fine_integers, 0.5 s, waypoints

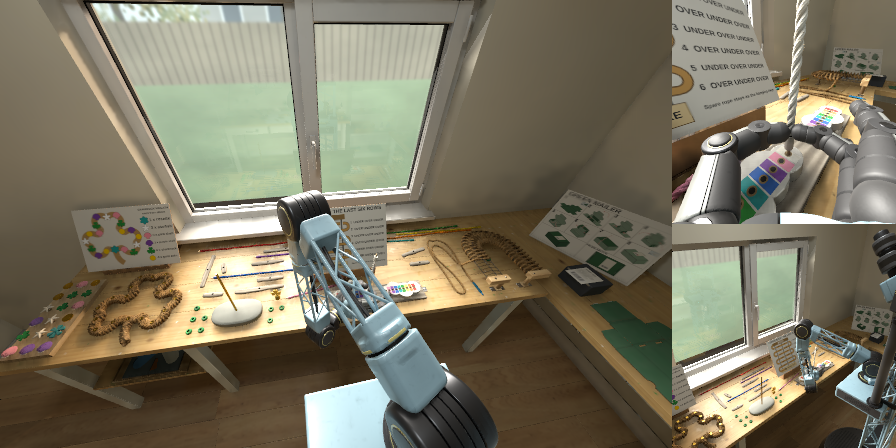R 553 -51 79, 58 -82 -4, -82 -58 0, 2, tips 0 -5 158, 30 94 176, 0 20 160, -30 94 176. Base. Camera 24 188 905, 75 -14 -65, -19 -98 0
55290,-5055,7926,16809,-8689,16222,150,0,-506,15815,3034,9433,17647,0,1975,15991,-3034,9433,17647,0,0,0

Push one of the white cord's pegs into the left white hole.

55296,-5041,7613,16819,-8708,16197,0,0,1034,14608,3034,9426,17653,0,-483,14476,-3034,9427,17652,-5,0,0
